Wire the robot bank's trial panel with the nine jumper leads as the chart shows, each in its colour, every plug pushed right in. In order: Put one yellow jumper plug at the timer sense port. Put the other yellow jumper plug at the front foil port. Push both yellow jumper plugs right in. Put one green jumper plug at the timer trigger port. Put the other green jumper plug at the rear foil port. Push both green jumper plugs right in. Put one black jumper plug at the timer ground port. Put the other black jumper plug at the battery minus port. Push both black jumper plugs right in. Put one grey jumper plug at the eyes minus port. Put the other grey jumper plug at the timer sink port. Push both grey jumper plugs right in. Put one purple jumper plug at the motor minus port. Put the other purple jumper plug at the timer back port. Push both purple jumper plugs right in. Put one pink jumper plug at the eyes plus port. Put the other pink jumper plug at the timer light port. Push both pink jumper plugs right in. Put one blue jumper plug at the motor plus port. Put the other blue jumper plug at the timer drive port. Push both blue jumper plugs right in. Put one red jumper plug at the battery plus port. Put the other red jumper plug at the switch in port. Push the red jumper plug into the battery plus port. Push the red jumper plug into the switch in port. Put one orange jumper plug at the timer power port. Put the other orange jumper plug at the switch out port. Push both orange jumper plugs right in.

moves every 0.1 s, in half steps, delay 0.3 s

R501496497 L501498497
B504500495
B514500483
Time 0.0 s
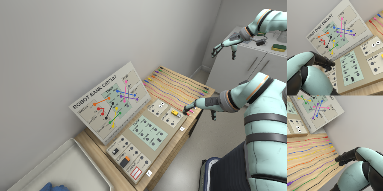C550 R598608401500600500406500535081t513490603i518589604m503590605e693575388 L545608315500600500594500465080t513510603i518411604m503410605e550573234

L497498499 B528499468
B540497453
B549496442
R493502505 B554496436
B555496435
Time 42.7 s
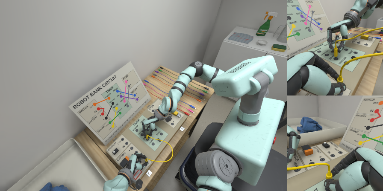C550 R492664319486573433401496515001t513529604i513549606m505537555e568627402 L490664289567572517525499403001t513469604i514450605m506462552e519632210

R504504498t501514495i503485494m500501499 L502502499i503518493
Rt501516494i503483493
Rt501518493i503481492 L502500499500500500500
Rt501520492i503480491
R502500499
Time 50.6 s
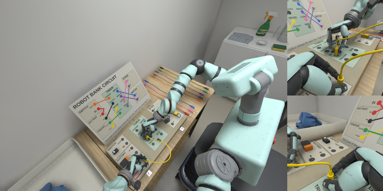C550 R492668318489573432401500516005t515527604i515551605m506538552e568620398 L490668289569570517525499403004t515472604i514449604m506462552e518628211

Ri499502500m500499506 Lt499503500i500499500m500502506
Rm500500505 Li500499501m500502506
Rm500500502 Lt499501501i500499501m500500503
R503494501m500500502 L502492499m500500502
R504488505 L499486498t499500500i500499500m500500502
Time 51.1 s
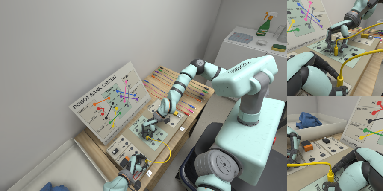C550 R492668318489573432401500516010t513523604i513555605m506536560e568619398 L490668289569570517525499403010t514477604i513445605m506464557e518628211

R506480508 L495480498t499500500m499500503
R506468519501498502500 L486468497
R508456529503498503500 L476458500
R511444539508496503500 L469448509500504500500m500499501e465488524
R511436550515492504500 L468442521500506500500e455486533
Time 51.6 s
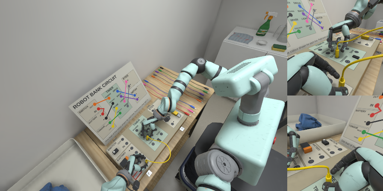C550 R492664321489573432401500515010t513523604i513556605m506536562e570616400 L487664288569570517525499403011t513478604i513443605m505464561e518627211

R513434560520488506500 L465438535500508500500
R516434567526486508500 L468440547500510500500m500500501
R519442574528484510500 L483448556499510498500
R525454578529484511500 L500460561499510498500
R532470582527484512500 L521474567498508501500
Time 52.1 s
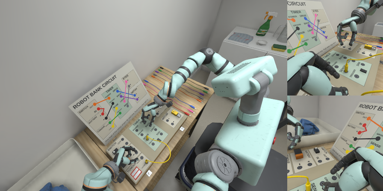C550 R495648336490582444401492507010t513523604i513556605m506536562e579605407 L477649295570570513519499402012t513478605i513443605m505463562e506622220

R536484587525484511500 L538484573
R539494590524482509500 L550492574500502500500
R542498591524482509500 L554496574500504500500
R542500591524484509500 L557498576
R542502591524484509500e554522538 L558496577499502498500e479478542
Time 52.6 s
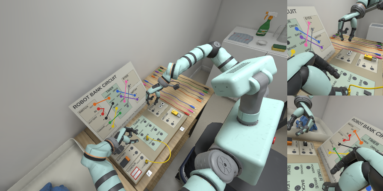C550 R501641357487592462402483490010t513523604i513556605m506536562e590606417 L482643312571570507513497401012t513478605i513443605m505464562e500617229

R542502591524484509500e554524533 L557498576499502498500
R540500592524484509500e552524530 L557498576500502500500
R542500591525482511500 L557498576500502500500
R542500591525482511500 L555498576500502500500
R540498592524484509500 L558496577500504500500
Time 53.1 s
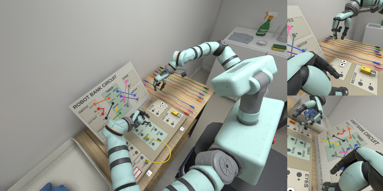C550 R512642383483597481407477471010t513523604i513556605m506536562e606612429 L497643333572569503509495401012t513478605i513443605m505464562e494612239

R542500591524484509500 L557496576
R542500591524484509500 L557498576500502500500
R542500591524484509500 L557498576
R541500589524484509500e540516507 L555498576501502497500e496480585
R541502589525484511500e537514504 L555500576501502497500e507470591
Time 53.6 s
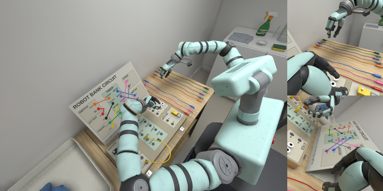C550 R523642409474597499416477451010t513523604i513556605m506536562e622619435 L512643354572569500505494400012t513478605i513443605m505464562e489606256

R537502589525484511500 L555500576500502500500e518462592
R531508585525486511500 L553502575500500500500e526466594
R518520575526490510500 L549510577500496500500e532470593
R503532566526492510500 L546516580500492500500e539474594
R490542557527494512500 L542520582500488500500e543482593
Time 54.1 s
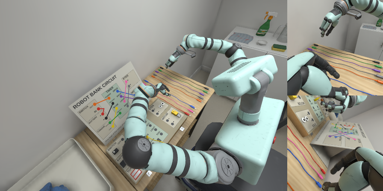C550 R534644437462591517428482433010t513523604i513556605m506536562e635625437 L528643378573568496502493400012t513478605i513443605m505464562e491596284

R481550552529498511500 L540526583500484500500e542496591
R476554550529500511500 L539528584500484500500e540508587
R474554546527498512500 L538528582500484500500e543512584
R476552541525498513500 L534532573500484500500e541520578
R480552535522500510500 L530534559502488499500e534524564
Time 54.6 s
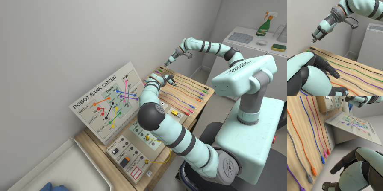C550 R530656455451579537433493426010t513523604i513556605m506536562e635633438 L540650402573568502511490401012t513478605i513443605m505464562e503592309

R483548525514500507500 L519538538502492499500e521528548
R487536515509500505500 L509536520502494499500
R491524504 L502528505
R496512500 L499518498501498502500
R499502498 L501506497
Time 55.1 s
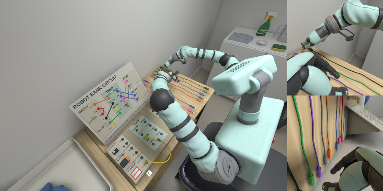C550 R525670465445568548434500425010t513523604i513556605m506536562e632643439 L547660417573567508520490403012t513478605i513443605m505464562e511597324

hold
hold
hold
hold
hold
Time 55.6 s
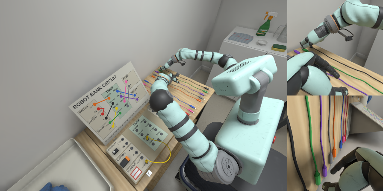C550 R524672466445568548434500425010t513523604i513556605m506536562e631644438 L547663417573568508521490403012t513478605i513443605m505464562e511598325

R498496495 L498496495
R497496493 L497496493
L498498495
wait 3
R498500501
R495508504
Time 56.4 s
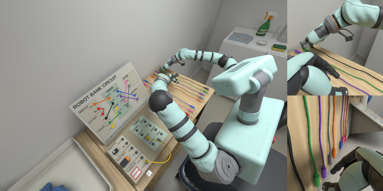C550 R524672465445568548434500425010t513523604i513556605m506536562e631644438 L546663416573568509521490403012t513478605i513443605m505464562e510598324

R492514506
R492518508
R495518504
R498514501
R500510496
R500504496
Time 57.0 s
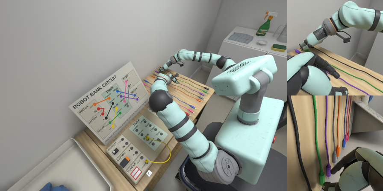C550 R522677468445568548434500425010t513523604i513556605m506536562e628647438 L546663416573568509521490403012t513478605i513443605m505464562e510598324

R501500497
hold
Rt500499501
Rt500501501i500497500
Rt500504500i500495500
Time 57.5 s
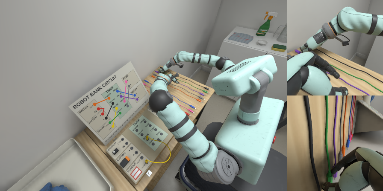C550 R522679468445568548434500425011t513523604i513556605m506536562e628648438 L546663416573568509521490403012t513478605i513443605m505464562e510598324

Rt500505500i500495500
Rt500506500i500494500
Ri501494500
Rt500505500i501493500
Rt501501499i501495499
Rt501506498i501492497m499501499
Rt501510496i502488495m500500498
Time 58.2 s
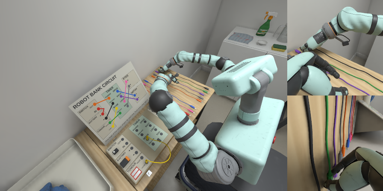C550 R522679468445568548434500425002t512528605i513551606m506536562e628648438 L546663416573568509521490403012t513478605i513443605m505464562e510598324

Rt501513496i502486495m500500497
Ri502487495
Rm500500497
Rt502512496
Rm500500497
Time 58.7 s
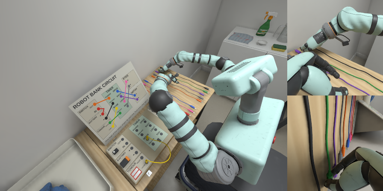C550 R522679468445568548434500425000t512530604i513549606m505536560e628648438 L546663416573568509521490403012t513478605i513443605m505464562e510598324

hold
R501496497
R501492497m500500497
R502482495500502500500t501511497i502489496
R506460493494506501500t501507498i501493498
R509440492487508501500t501506498i501494498m500501499
R513424490481514502500m500501501
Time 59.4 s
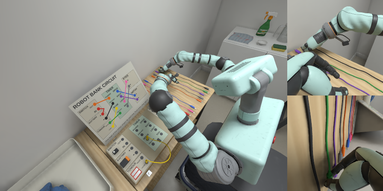C550 R522679468445568548434500425000t513530604i513549606m506537555e628648438 L546663416573568508521490403012t513478605i513443605m505464562e510598324

R515416489474518500500e507454501
R516412491470520502500i501493498e504452500
R514410492470522502500t501508498i502492498
R516410491470522502500t501509497i502491497m500500499
R517414488470520502500t501506499i501494498
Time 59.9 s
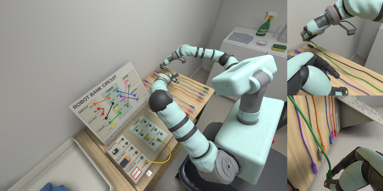C550 R525661466450575543425487435002t513529604i513549606m506537555e632636439 L546663416573568508521490403012t513478605i513443605m505464562e510598324

R517414488470522502500m499500500
R517416488470522502500t501506498m500500501
R519418488471522504500
R519420488471522504500e501462493
R519420488470520502500
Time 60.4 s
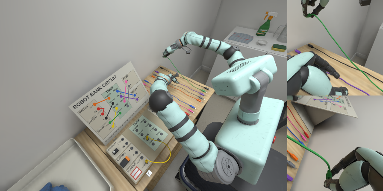C550 R529640464456584531415471456002t513529605i514549606m505538554e634627438 L546663416573568508521490403012t513478605i513443605m505464562e510598324

R520422485470520502500
R523428483470522502500
R526432480471522504500
R531438476471522504500
R536442471469522503500t501508498i501493498
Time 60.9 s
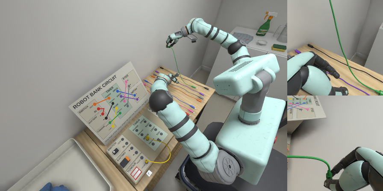C550 R535617460458590513409460487002t513529604i514549606m506538555e637616435 L546663416573568508521490403012t513478605i513443605m505464562e510598324

R538444468470520502500t501509498i501491497m500500499
R539450465472520501500t501510497i501490496
R540462463475518502500t501511497i501489496m500500498
R542470462477516501500t502512496i502488496
R543476459477514501500t502513496
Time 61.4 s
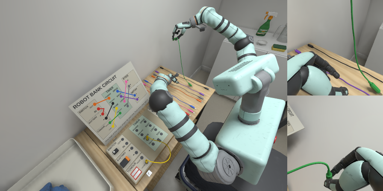C550 R545601453457590496411458518001t513529604i513549606m506538554e645609432 L546663416573568508521490403012t513478605i513443605m505464562e510598324

R541480460479514503500
R532484469485510500500
R521488478491506500500i502487495
R510494487t501510496i502489496
Rt501507498i501493498
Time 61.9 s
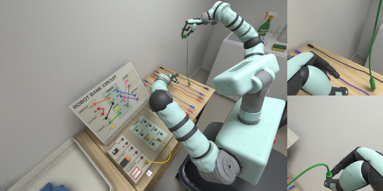C550 R555595444453587484416462539001t513530604i513549606m506538553e654608429 L546663416573568508521490403012t513478605i513443605m505464562e510598324

Rt501506498i501494498m500500501
hold
Rm500500502
L503496497
L508502499501502497500
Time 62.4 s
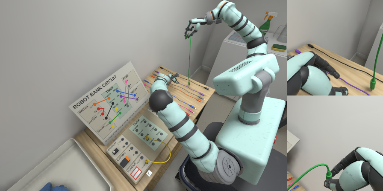C550 R558594441453586482417464543002t513529604i513549606m506538553e657608428 L546663416573568509521490403012t513478605i513443605m505464562e510598324

L519508503502506495500
L534518507504510489500
L548528510507514486500
L553530512507514486500
L552528510507514486500
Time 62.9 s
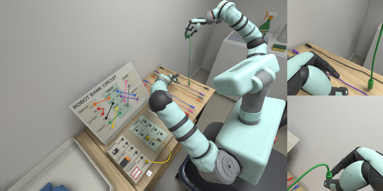C550 R558594441453586482417464543002t513529604i513549606m506538555e657608428 L549665417575566507517490402012t513478605i513443605m505464562e509603327

L548520505506512489500
L540512502503506492500
L530506500
L525500498
L518498496
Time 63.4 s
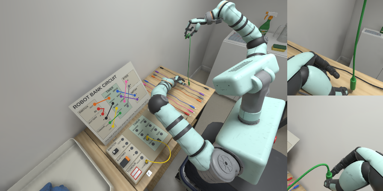C550 R558595441453586482417464543002t513529604i513549606m506538555e657608428 L563672420582557500504494400012t513478605i513443605m505464562e509616333

L510498498
L504498498
hold
hold
L502496495
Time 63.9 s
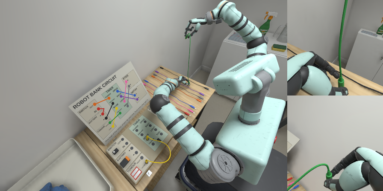C550 R558594441453586482417464542002t513529604i513549606m506538555e657608428 L568673421583556500504494400012t513478605i513443605m505464562e510617334

Lt500497500i500503500
Lt500495500i500505500
Lt500495500i500505500
Lt500495500i500506500
Lt500495500i501506500
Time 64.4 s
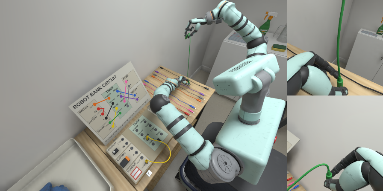C550 R558594441453586482417464542002t513529604i513549606m506538555e657608428 L569673420583556500504494400008t513476605i513446606m505464562e510617334

Lt500495500i501506500
Lt500497499i500504499
Lt501493497i501508497m500500498
L501498497t501488495i502512494m500500497
Lt501487495
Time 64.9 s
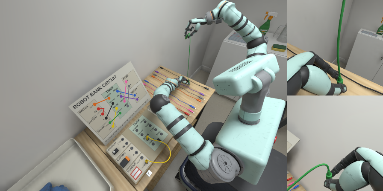C550 R558594441453586482417464542002t513529604i513549606m506538555e657608428 L568673420583556500504494400002t513472605i513451606m505464563e510617334

Lt501487496i502512496m500500497
hold
Lm500500497
hold
hold
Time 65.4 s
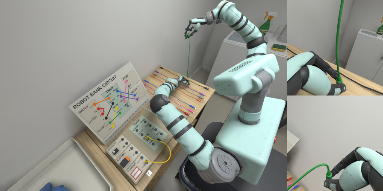C550 R558594441453586482417464543002t513529604i513549606m506538555e657608428 L569673421583556500504494400001t513471604i513452606m505463559e510617334

R497498493497500499500 L499488494i502512495m500500498
R491498484 L496474491
R484500472495498498500 L490456487501500502500
R476504460492496497500 L485444480500500504500m500500498
R472510445492494497500 L473438468501500506500
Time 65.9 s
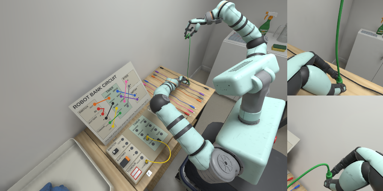C550 R557595440453586481417465543002t513529604i513549606m506538555e656608428 L568671420583556500504494400001t513471604i513452605m505463556e510615333

R469516433492494497500e478490501 L460436459502502505500
R465520424489496496500 L447444449501506506500m500499498
R464522418489496496500t500508498i501492498 L435450441501508506500
R464522413489494496500t501510497i502491497m500500499 L432452438501510506500
R466526412489494496500i502489496 L431456436501510506500
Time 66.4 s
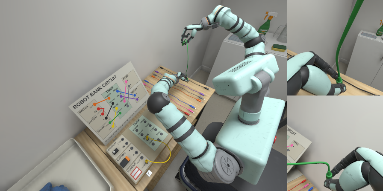C550 R550599427457586473414470542002t513529604i513549606m506538555e653607429 L561657413580559500504496400001t513471604i513452605m505463554e508603326

R467526414489494496500t501512496i502488496m500500498 L431458436501510506500
R467526414491494495500t501513495 L430460435501510506500
R466526417492494497500i502488495 L430466430501508506500
R464524418492496497500i502487495e449486498 L433474427500506504500
R465524419492496497500t502512496e447484495 L435484421500502504500
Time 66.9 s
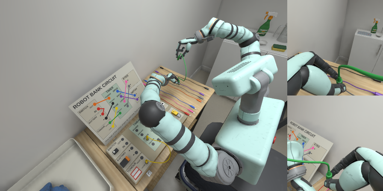C550 R539607401463585462411479540001t513530604i514549606m506538553e642604430 L540645394576564495496497400001t513471604i513452605m505462552e500592304

R466524421493496499500t501511497i501489496e445486494 L435494417500500504500
R465524424493496499500t502512496i502487495 L435498417500500504500e479510426
R465524426492496497500 L436498419500498504500e477522423
R465526424492496497500 L438498418500498504500e476534421
R465524424495498498500 L437498416500500504500e482534423
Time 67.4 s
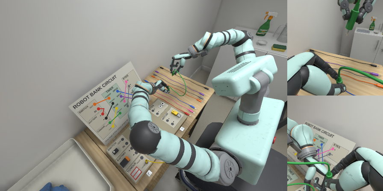C550 R530614382466583455409483538001t512530604i513549606m506538553e631600428 L523641375574567495495498400001t513471604i513452605m505462552e496590287

R465524426495498498500 L437498416498500505500e488534427
R467524425493496499500 L438498418498498505500e492536432
R467526425493496499500 L438498418500498504500e495538434
R466524427493496499500 L436498419500498504500e500538439
R468524427493496499500 L436498419500498504500e505530447
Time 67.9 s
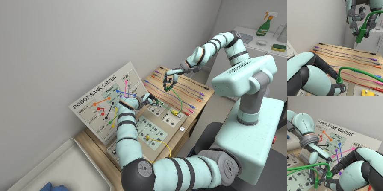C550 R520622361470581449407489536001t513530604i514549606m506538553e613597423 L506642353572570497497498400001t513471604i513452605m505462552e491598264

R468526427493498499500 L440500417500498504500t503487496i502511496
R471526430493498499500 L450498415500496504500
R477526432493496499500 L462498412498494505500
R482530434493496499500 L480498408498492505500
R488534438492498497500 L494500407500490504500
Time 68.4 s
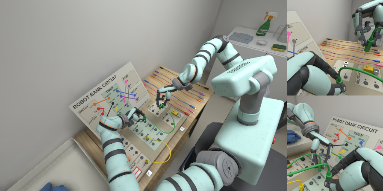C550 R509630338475578443406494533001t513530604i514549606m506538553e591597412 L487642328569572501501500400001t513471604i514452605m505462552e494609242

R493536444490498498500 L503504407500488504500
R495540450493496499500t502511496i501490496 L510506413500488504500
R497546462496498500500t502510497i501491497 L511516430500488504500
R498554475496498500500t502506498i500495498 L506528449497488503500
R498558486m500500501 L502536469498488501500
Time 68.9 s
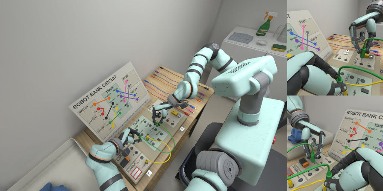C550 R505639322478575437405498531001t513530604i514549606m506538553e581600404 L485643306566575508511501401001t514471604i514452605m505462552e502620225

R499556492m500500502 L499542483500488500500
R494546492e480530489 L498540490498492501500
R490532487e482520484 L499532492498494501500
R486516482e480520480 L500522491
R485506480e483516481 L501516493
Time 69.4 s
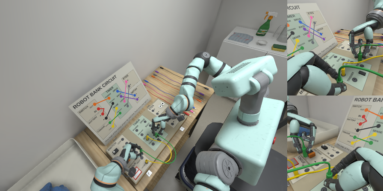C550 R504655316480573435404500530002t514530604i513550605m506537554e573611401 L485653296563576515523501403001t514471604i514452605m505462552e512630215

R488502488e488506483 L501508497
R494498492t499505499i501493498e493502488 L500502500
L502500499
hold
hold
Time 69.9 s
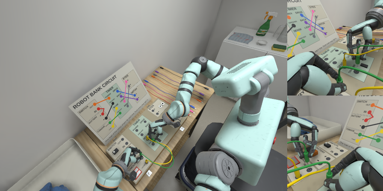C550 R499659312480574435404500529002t514530604i513550605m506538555e569614397 L484659294563576516525501403001t514471604i514452605m505462552e513631214

hold
hold
hold
R503498501 L505496502
R505498502 L506496504t501487496
